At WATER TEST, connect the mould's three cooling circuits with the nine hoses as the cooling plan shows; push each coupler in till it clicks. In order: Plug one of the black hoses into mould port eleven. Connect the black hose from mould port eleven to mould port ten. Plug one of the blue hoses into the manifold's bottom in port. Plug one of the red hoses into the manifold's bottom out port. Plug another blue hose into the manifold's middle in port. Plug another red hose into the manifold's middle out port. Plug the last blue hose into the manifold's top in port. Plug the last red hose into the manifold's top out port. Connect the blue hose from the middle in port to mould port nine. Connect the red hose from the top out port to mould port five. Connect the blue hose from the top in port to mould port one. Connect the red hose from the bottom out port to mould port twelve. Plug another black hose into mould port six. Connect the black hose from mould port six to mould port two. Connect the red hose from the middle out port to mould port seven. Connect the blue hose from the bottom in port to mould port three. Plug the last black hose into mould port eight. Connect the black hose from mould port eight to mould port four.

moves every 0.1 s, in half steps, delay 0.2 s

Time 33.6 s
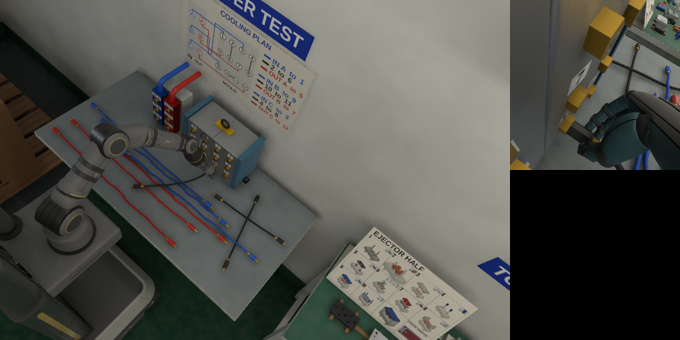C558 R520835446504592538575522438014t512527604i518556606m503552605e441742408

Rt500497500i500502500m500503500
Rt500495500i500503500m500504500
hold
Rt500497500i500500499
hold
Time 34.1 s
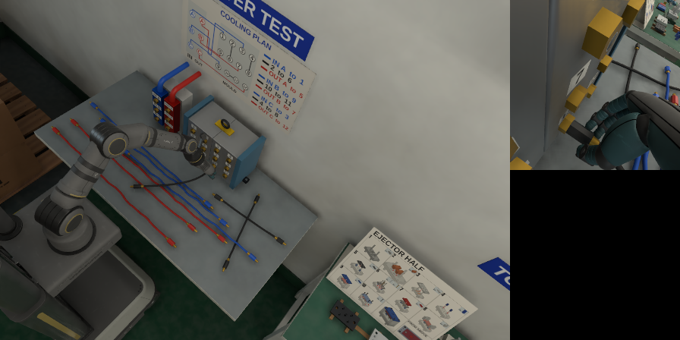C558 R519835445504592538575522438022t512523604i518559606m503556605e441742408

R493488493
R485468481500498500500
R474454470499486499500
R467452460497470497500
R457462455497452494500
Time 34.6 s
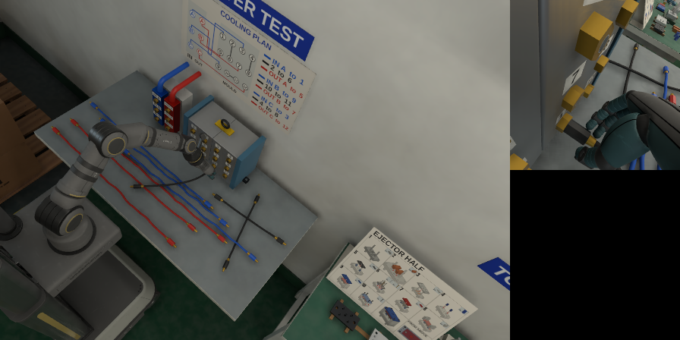C558 R518832444504592538576522439023t512522604i518558605m503557606e439737406

R450472454497438494500
R443480458496430493500
R440486463497426491500
R437492474497424491500
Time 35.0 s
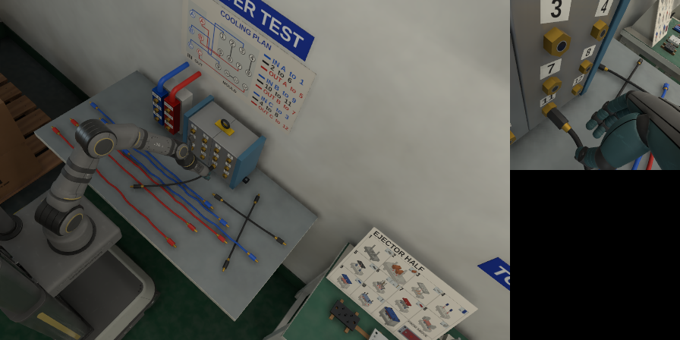C558 R510826436496593536591518464023t512522604i518558605m503557606e435726395

R438498482500424492500
R437502489500424492500
R438502493503424492500
R438502496503424492500
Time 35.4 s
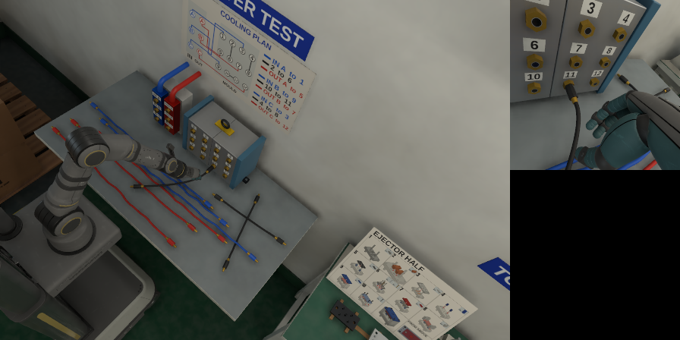C558 R498825431485594530599512509023t512522604i518558605m503557606e436719381

R441502496504426493500
R439506497506428494500
R441504499507428496500e586576330
R443500499510428496500
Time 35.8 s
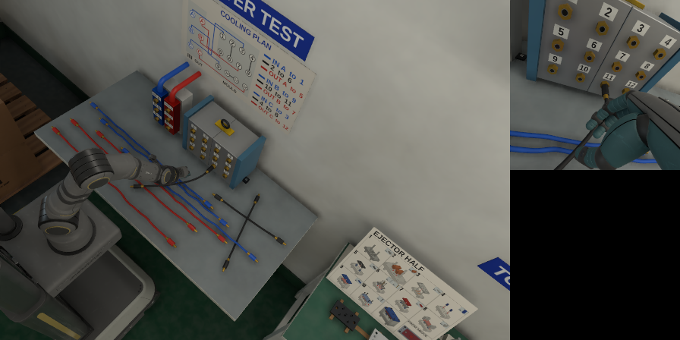C558 R486826429478595522585507552023t512522604i518558605m503557606e445720362

R449492499513428493500
R445492497514426495500
R436498497513424496500
R431510497511426497500
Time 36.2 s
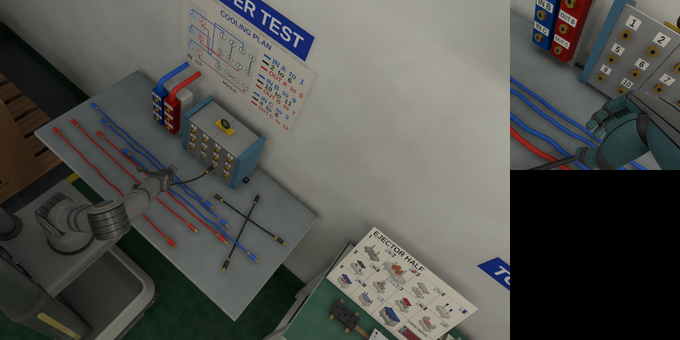C558 R475826429473595516554501584023t512522604i518558605m503557606e459744331

R434524497510430499500
R445538497508440500500
R465546498506454503500e517586500
R480542500504470502500e513560507
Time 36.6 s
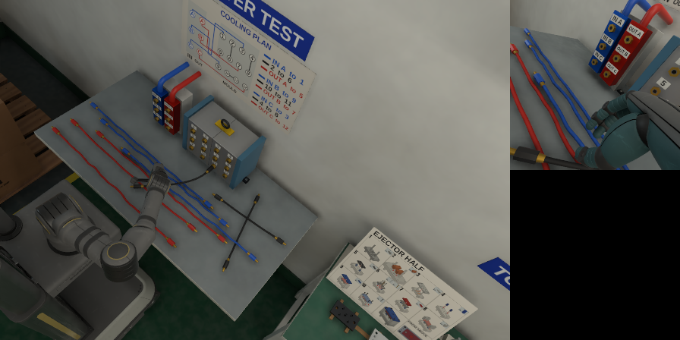C558 R463828428470595509512494599023t512522604i518558605m503557606e463766323

R493528501e507532504
Re503510503
hold
hold
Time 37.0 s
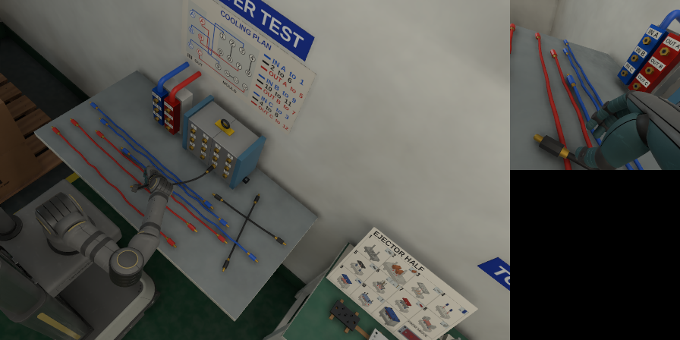C558 R459835427468594506494491599023t512522604i518558605m503557606e464774324

hold
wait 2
R503500500
hold
hold
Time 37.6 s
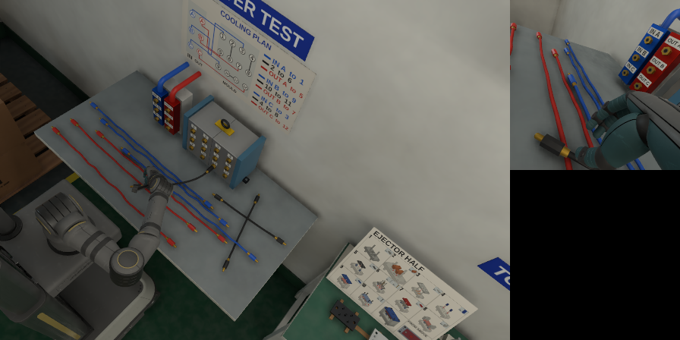C558 R460835427468594506495492600023t512522604i518558605m503557606e464774324

hold
R468506498500498497500
R432514496500496494500
R405522493500494492500e500456508
R403528493500494489500e505446520
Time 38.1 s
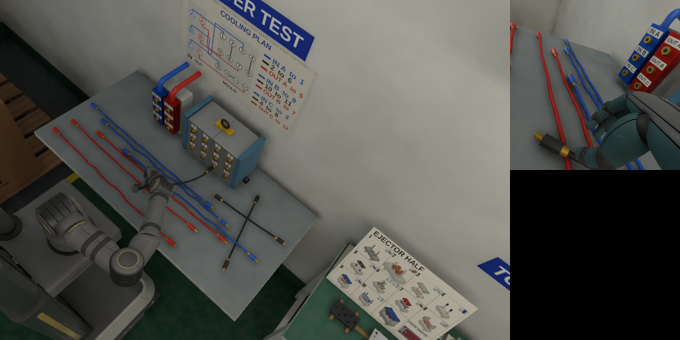C558 R457836427469595506494492599023t512522604i518558605m503557606e464772324

R422534494e511452529
R449540496500496494500e515468533
R477540499500498497500e515490527
R497536500
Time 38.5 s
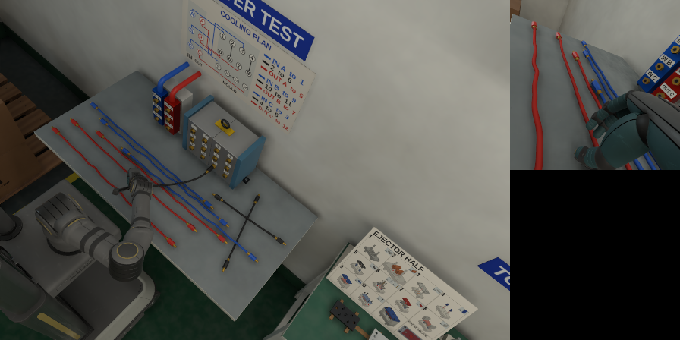C558 R442841426474596505491492599023t512522604i518558605m503557606e466763329

R523522503
R544510505
R556500507
R556498504
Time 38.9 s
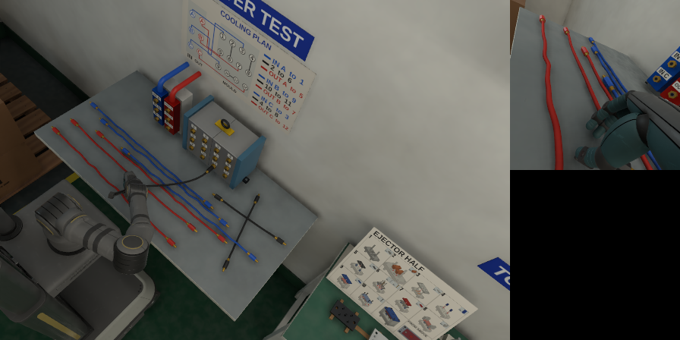C558 R442847426475597505490492599023t512522604i518558605m503557606e467766330

R551496504
R542496504
R528496504
R518498502
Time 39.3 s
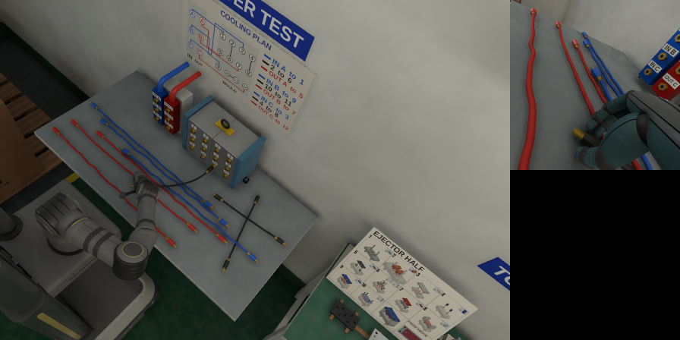C558 R451846427475597505490492599023t512522604i518558605m503557606e466772328

hold
Rm500500499
hold
hold
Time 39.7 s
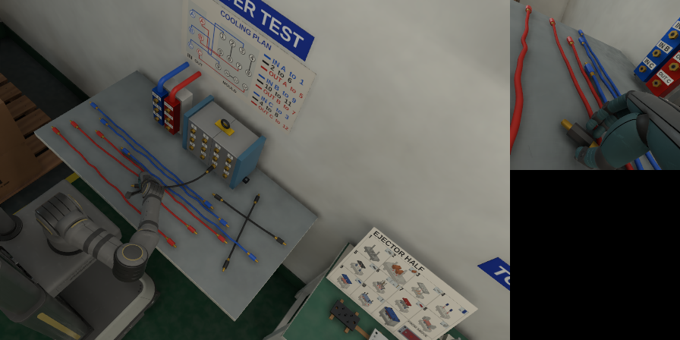C558 R454846427475597505490492599023t512522604i518558605m503558606e466772327

R503500500
R506500500
hold
hold
hold
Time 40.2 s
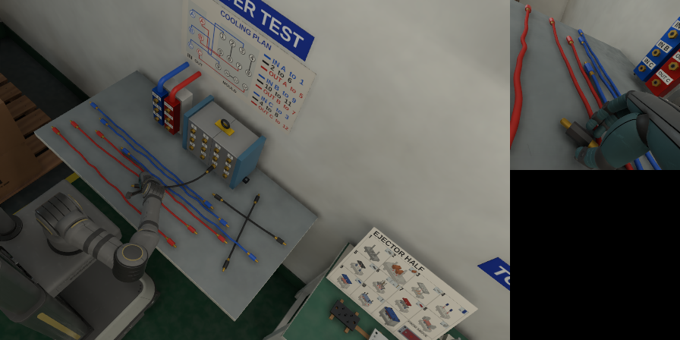C558 R455846427475597505490492599023t512522604i518558605m503558605e466773327

Rt500503500i500498500m500498500
Rt500505500i500496500m500496500
hold
Rt500504500i500496500m500496500
Rt500504500i500496500m500496500
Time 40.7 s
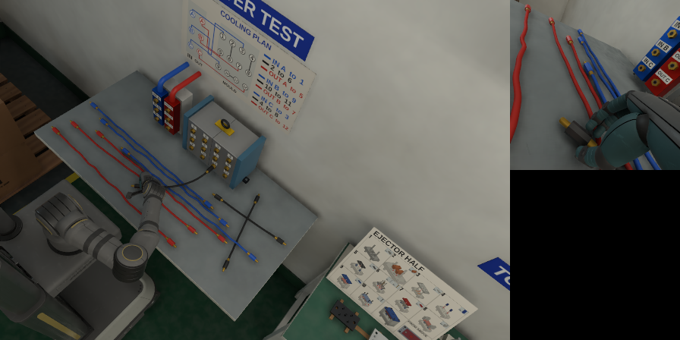C558 R455846427475597505490492599018t512525604i518555605m504556605e466773327

Rt500499500i500501500m500496500
Rm500496500
R500500500m500496501
Rm500496500
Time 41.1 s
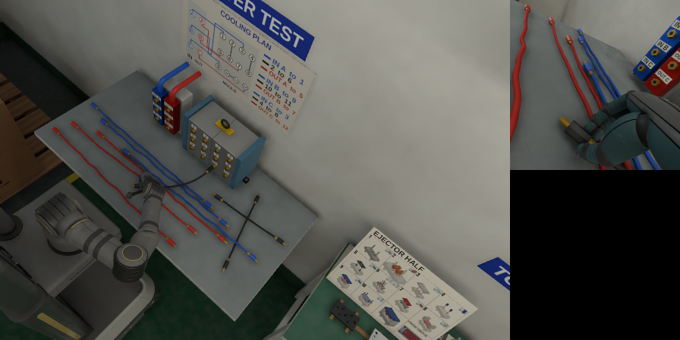C558 R455846427475597505490492599014t512526605i518554605m504551605e466773327

Rt500502500m500500499
Rt501510498i499495499m500498499
Rt502516495i499491497m500497498
Ri499491497m500495498
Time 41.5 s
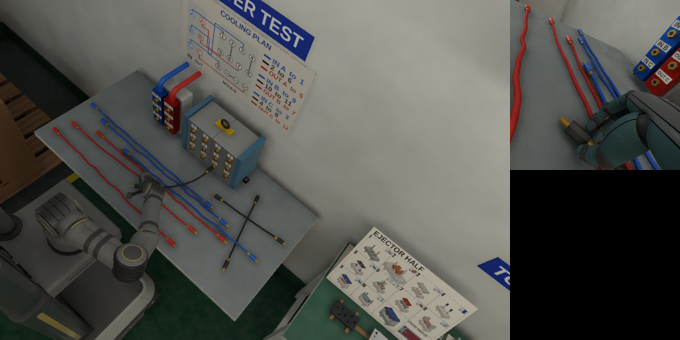C558 R455846427475597505490492599014t512525605i518555605m503549605e466773327

Rt501514495i500491497m500493497
Rt501514495i500491497
Ri500490497
Rt501516494m501494497
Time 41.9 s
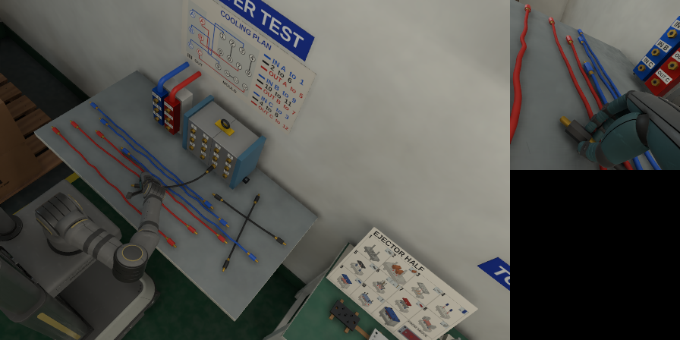C558 R455846427475597505490492599010t513528604i518553605m503549605e466773327

hold
Rt502517494
Ri499490497
R501496501t502518493
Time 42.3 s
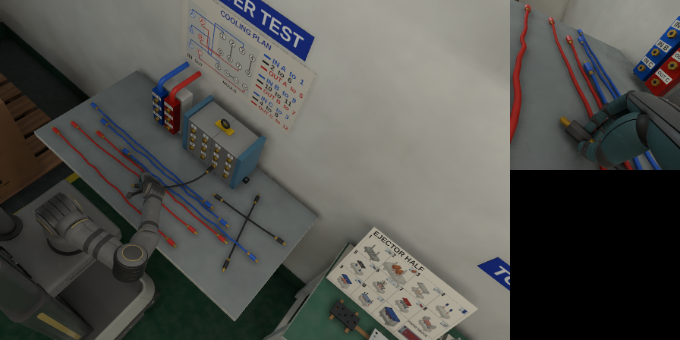C558 R455846427475597505490492599010t513528604i518553605m504549605e466773327

R501482501i499489496m500493497
R504466502500502500500t502519493i500488496
R510454502499516501500
R517450503496534501500e487428501
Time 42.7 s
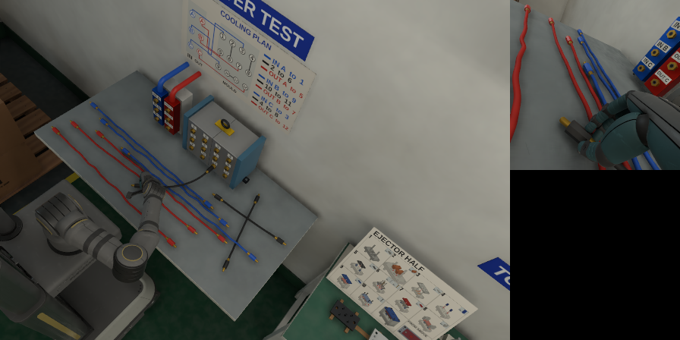C558 R455845427475597505490492599010t513529604i517553605m503549605e466771327

R530452508493554504500t502520492m501492497e484390521
R538458511491564505500i499487496e478358549
R536472512494558506500e473358570
R529484511496546504500e465366588
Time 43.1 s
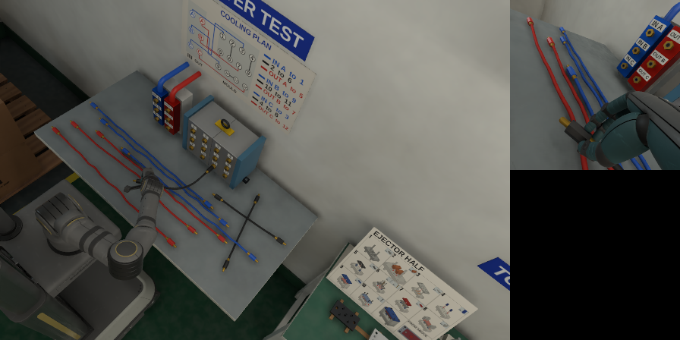C558 R459836428475597508513495599009t513529604i518553605m504549605e463754330

R520496506496536507500e447362630
R522494506496534504500e431372645
R530490508496542504500
R545486512497558503500
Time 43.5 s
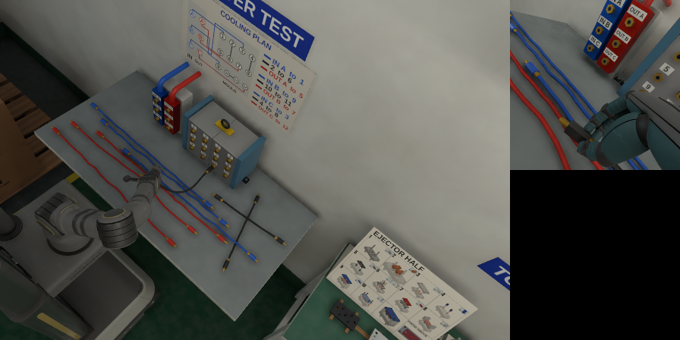C558 R464834429475596511540500592009t513529604i518552605m504549606e455730350

R551488513497570506500
R552492514496576507500
R551494513497578508500
R549496511496578510500
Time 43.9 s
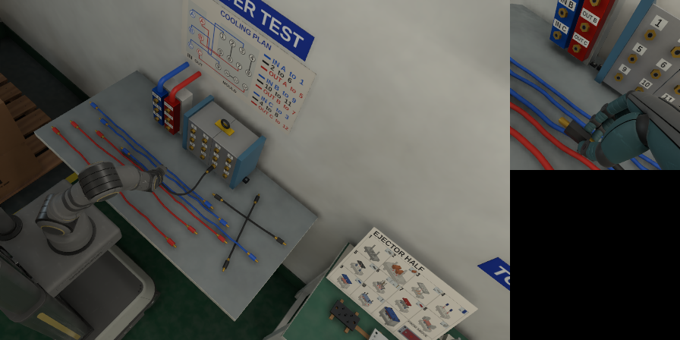C558 R471832432476595518569503572009t513529604i518552605m504549606e443720369

R549498511498578510500
R546502511500578511500
R546504511500578511500
R546506511500576511500
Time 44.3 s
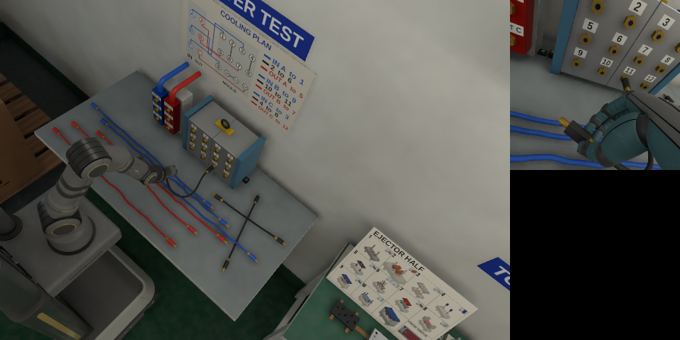C558 R480831434482594528594509532009t513529604i518552605m504549606e435719383

R548506515501576510500
R548508521504576507500e405568626
R549508528506576506500e404592625
R547512532506574506500e417612615
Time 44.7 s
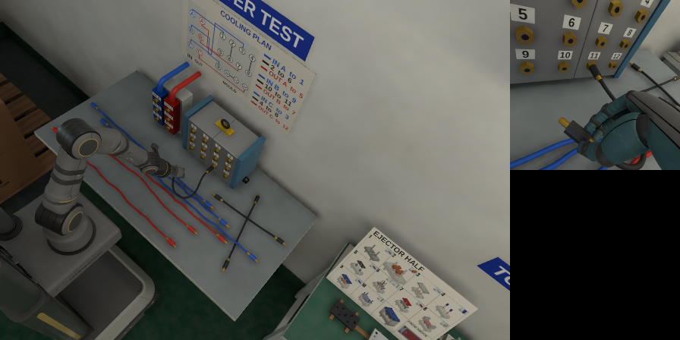C558 R489832437489593536598517486009t513529604i518552605m504549606e422725402

R546514536506568506500e438616595
R541514541506556503500
R537514539504540502500
R534512536
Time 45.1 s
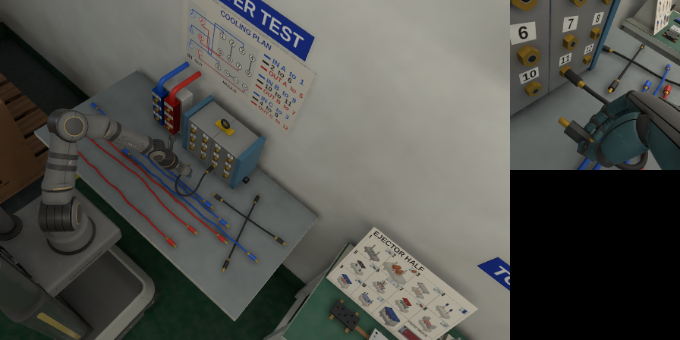C558 R497834443503591542582522446009t513529604i518552605m504549606e410744419

R528508526
R517504515
hold
hold
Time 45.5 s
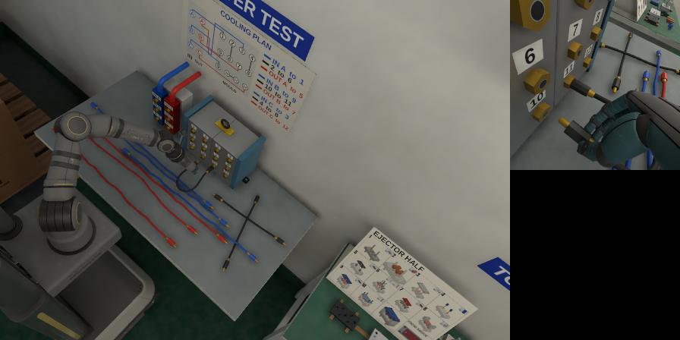C558 R503835450508590542574523436009t513529604i518552605m504549606e412752423

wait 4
R503498497
hold
hold
hold
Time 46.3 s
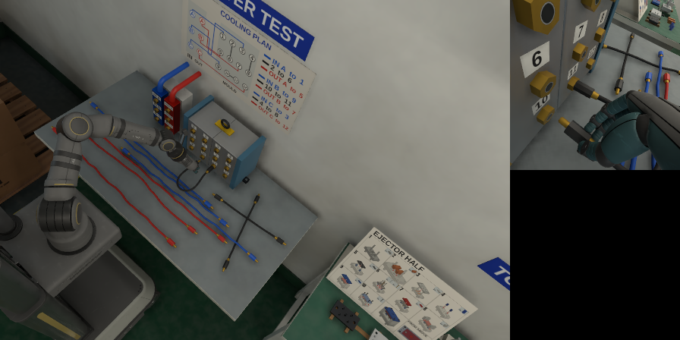C558 R503835450508590542574523437009t513529604i518552605m504549606e412752423

R503498503497494503500
R506496506496488504500
R508496509494484506500
R510496507494484506500
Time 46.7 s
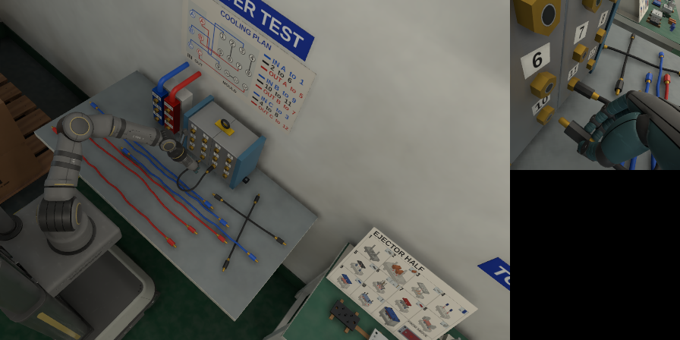C558 R503835450506591541576523439009t513529604i518552605m504549606e413752422

R508498509
R508498509499494501500
R507498507
R508498506
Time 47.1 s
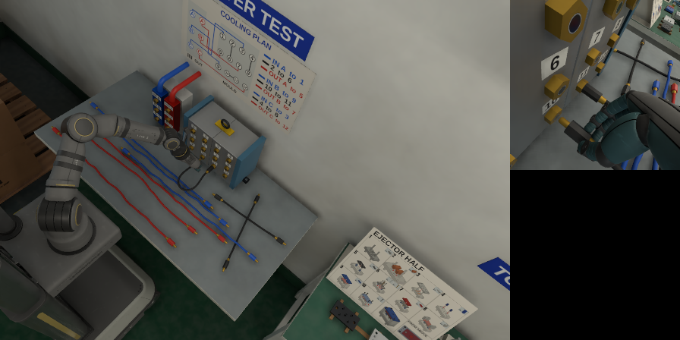C558 R505835452501592539579523444009t513529604i518552605m504549606e416751422

R508498506
R508500506
hold
hold
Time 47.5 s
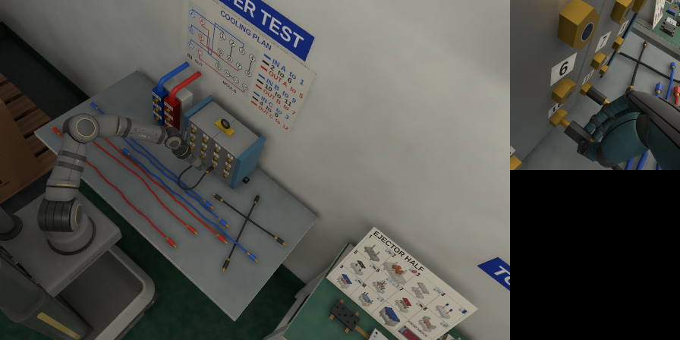C558 R506835453501592539580523444009t513529604i518552605m504549606e417752422

hold
R506498506
R507498510
R510500513
R511500514
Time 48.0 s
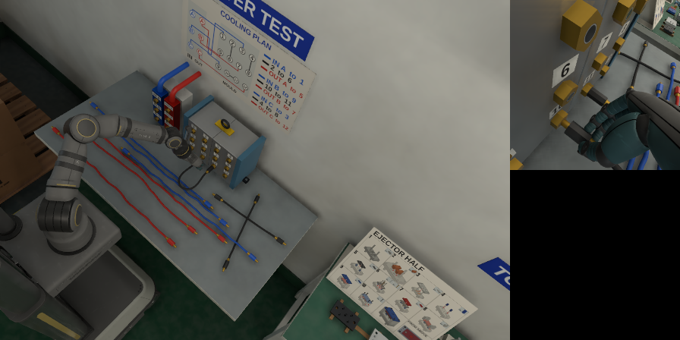C558 R506835453501592539580523444009t512529604i518552605m504549606e417753422

R511498514
R511498517
R511498520
R511498523
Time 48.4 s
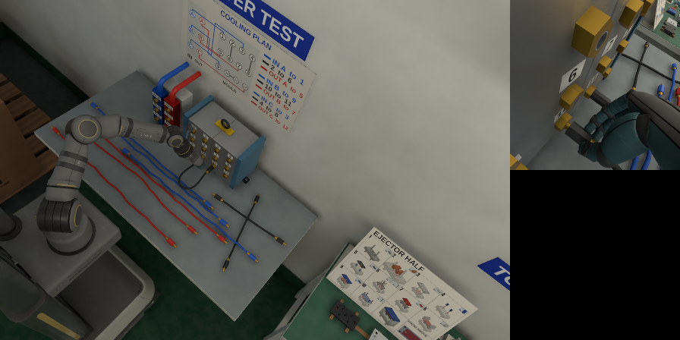C558 R507835454500592538579523444009t511529604i518552605m504550606e419754423

R509498521
R504498516
R501500507
R497500497
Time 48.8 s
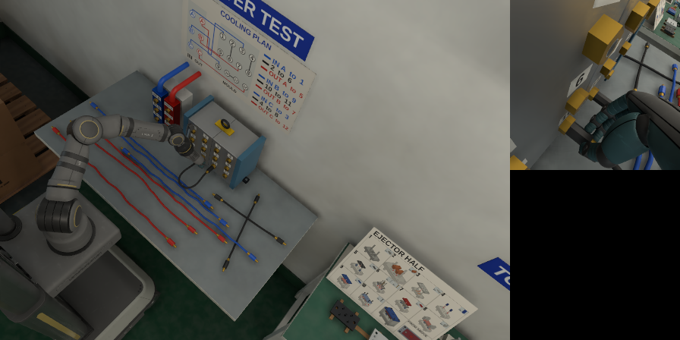C558 R508835456500593538579523443009t511529604i517552605m504550606e419755423

R497500494
Rt503521492i500486495m500490496
hold
hold
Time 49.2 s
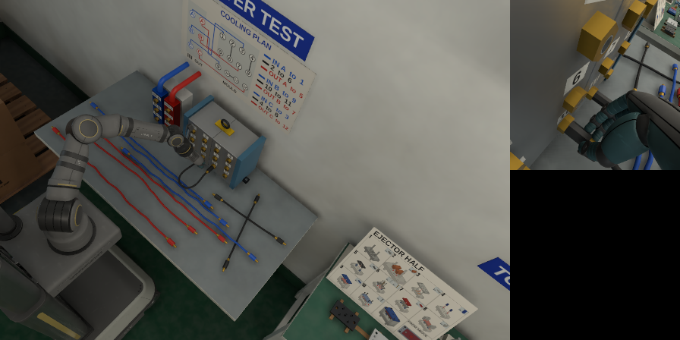C558 R507835455501592539580523444009t513529604i518552605m504549606e418754423

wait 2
Rt502515495i498491497m500495497
Rt500502499i499499499m500502499
Rt500494500i499504500m500508499
Rt500492500i500505500m500508499
Rt500492500i500504500m500507500
Rt500496500m500503500
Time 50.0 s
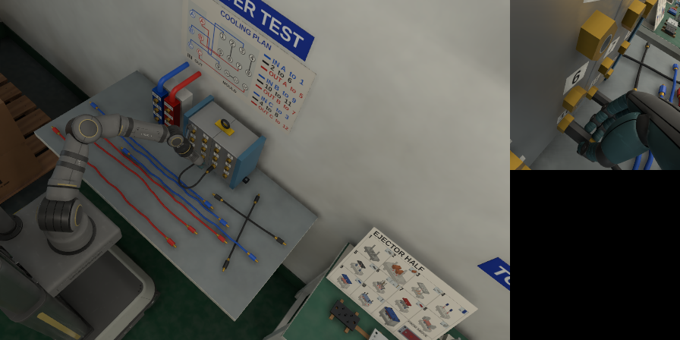C558 R507835455501592539580523444015t513526604i518555605m503553605e418753423

hold
R500496497
R490478487i500499500
R474458475500496500500
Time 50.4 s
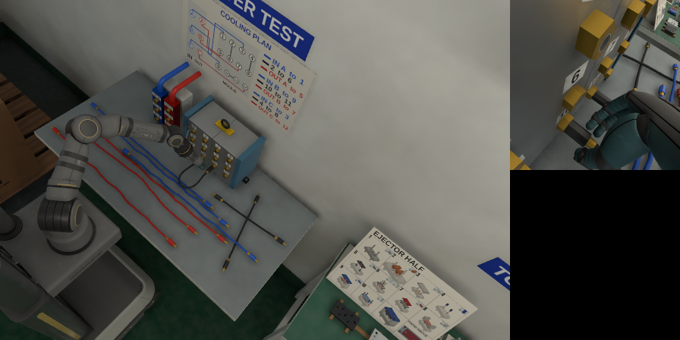C558 R507835455501592539580523444025t513521604i518558605m503558605e418753423

R440444466499488499500
R406448468496476496500
R378464494494466494500
R366482531496458493500e403458459
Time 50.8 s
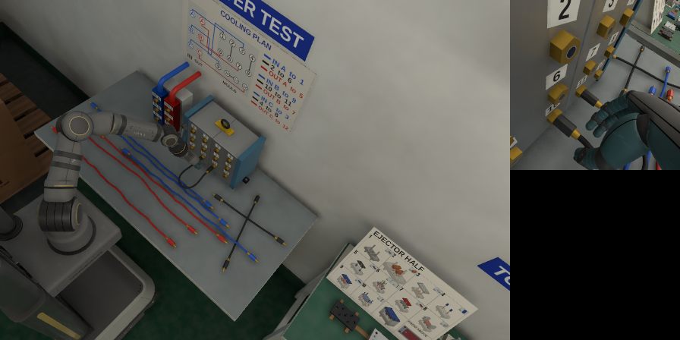C558 R498826450500592538583522449024t513521604i518557605m503558605e410743418

R367494563496452493500
R371500582496450490500
R376502590496446490500
R377502595497444489500
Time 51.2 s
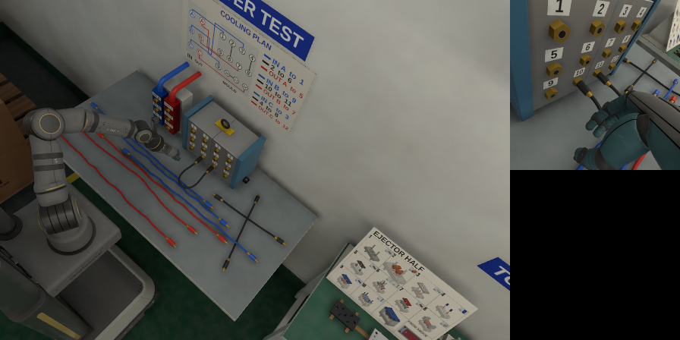C558 R474824458494593535595516474024t513521604i518557605m503558605e394737411

R379502593499442490500
R377504595500442489500
R379504593502442490500
R377504595503442489500
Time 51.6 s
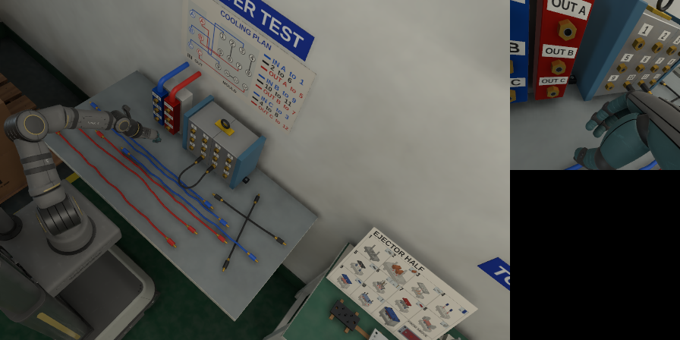C558 R452825475490595531599508508024t513521604i518557605m503558605e385738408

R379502593504442490500
R379502593504442490500
R380502595506446492500
R382504593506448492500
